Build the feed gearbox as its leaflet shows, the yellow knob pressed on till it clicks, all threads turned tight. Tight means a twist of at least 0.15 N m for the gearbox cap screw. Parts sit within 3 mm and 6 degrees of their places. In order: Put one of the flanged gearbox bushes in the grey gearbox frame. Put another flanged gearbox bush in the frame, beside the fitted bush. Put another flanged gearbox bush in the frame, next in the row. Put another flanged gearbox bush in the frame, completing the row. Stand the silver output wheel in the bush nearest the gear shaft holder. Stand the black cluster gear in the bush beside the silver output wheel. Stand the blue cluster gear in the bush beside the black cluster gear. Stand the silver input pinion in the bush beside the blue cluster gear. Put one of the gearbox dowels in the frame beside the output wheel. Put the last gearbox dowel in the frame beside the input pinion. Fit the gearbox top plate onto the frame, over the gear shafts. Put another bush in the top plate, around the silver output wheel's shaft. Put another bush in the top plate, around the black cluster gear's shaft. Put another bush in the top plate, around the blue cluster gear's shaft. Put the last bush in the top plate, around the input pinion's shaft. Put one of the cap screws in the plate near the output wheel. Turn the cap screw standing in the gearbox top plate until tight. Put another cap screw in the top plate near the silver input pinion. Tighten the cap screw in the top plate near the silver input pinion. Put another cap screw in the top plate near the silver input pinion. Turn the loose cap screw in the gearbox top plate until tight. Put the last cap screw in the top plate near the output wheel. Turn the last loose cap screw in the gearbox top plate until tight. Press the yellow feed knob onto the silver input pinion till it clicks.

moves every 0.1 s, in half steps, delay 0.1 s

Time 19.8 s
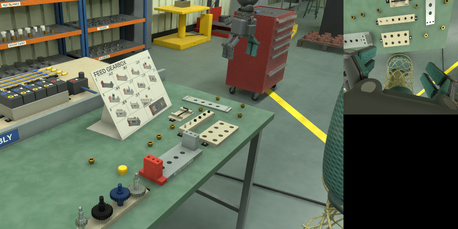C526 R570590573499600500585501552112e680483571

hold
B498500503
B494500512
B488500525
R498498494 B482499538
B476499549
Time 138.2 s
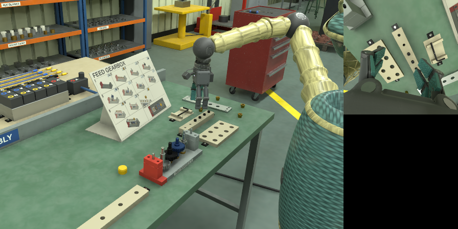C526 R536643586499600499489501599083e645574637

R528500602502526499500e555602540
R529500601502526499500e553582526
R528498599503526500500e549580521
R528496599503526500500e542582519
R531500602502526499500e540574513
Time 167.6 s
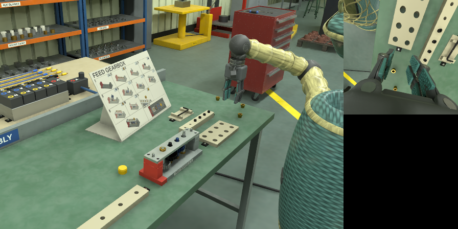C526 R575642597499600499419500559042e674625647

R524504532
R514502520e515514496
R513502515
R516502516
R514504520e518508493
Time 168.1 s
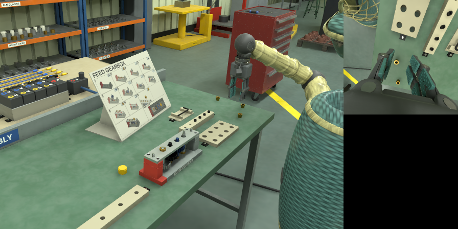C526 R582643606500600499419500559042e682639644

R513504518e520504493
R513504515e525500492
R515508518e528504490
R526536531e541530481
R533568540
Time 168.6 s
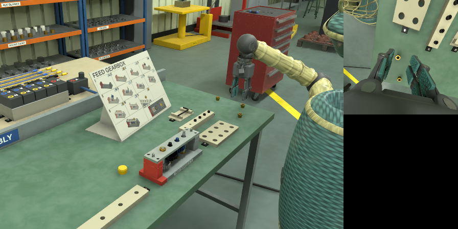C526 R585645611500600500419500559042e688640643

R524578529
R510568512
R500544500
R499522496
hold
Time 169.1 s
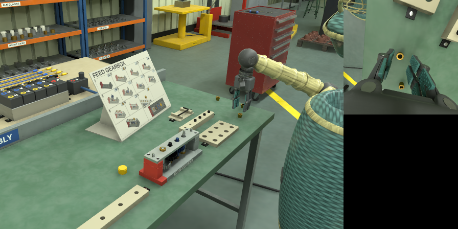C526 R590662617500600499419500559042e698650637

hold
hold
hold
hold
hold
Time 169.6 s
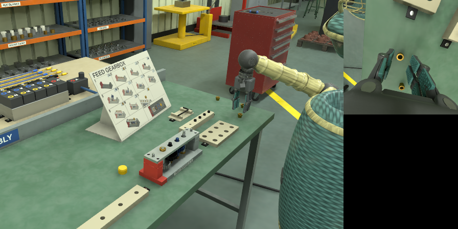C526 R590663617500600500419500559042e699651637

hold
hold
R500510497
R502522496
R502526496
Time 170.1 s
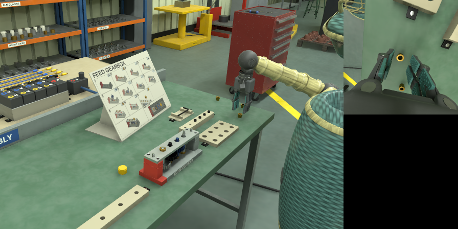C526 R590664617500600500419500559042e699651637

R500524497
R499518498
R499510498
hold
hold
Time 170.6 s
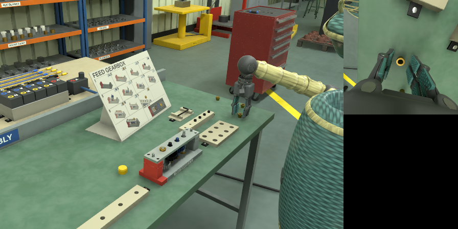C526 R590669616500600500419500559042e701652635

R500500500500500500460
R500500500500500500460
R499498498500500500460
R500498497500500500474
hold
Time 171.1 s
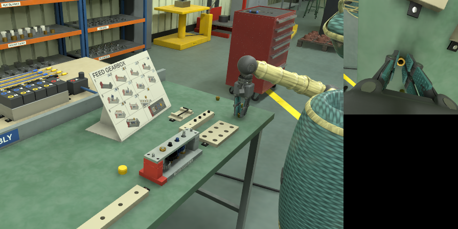C526 R590669616500600500419500559019e701652635

hold
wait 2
R500480500
R499456498
R495428494
R494408490
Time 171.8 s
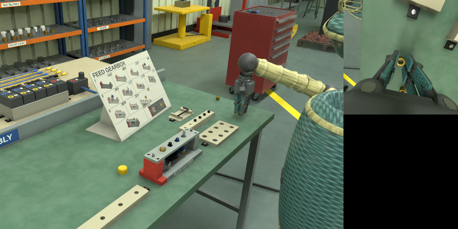C526 R590663616499600499419500559019e698650637

R490412485
R485428482
R481436477e464444520
R467440457e451432523
R450446435
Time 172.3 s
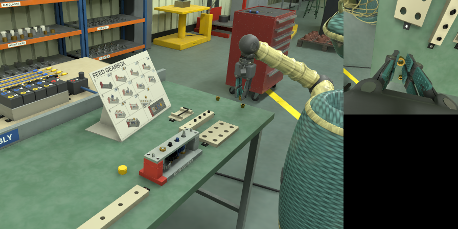C526 R587643612500600500419500559019e690640642

R437466422
R432488416
R431500414
R430502413
R431502412
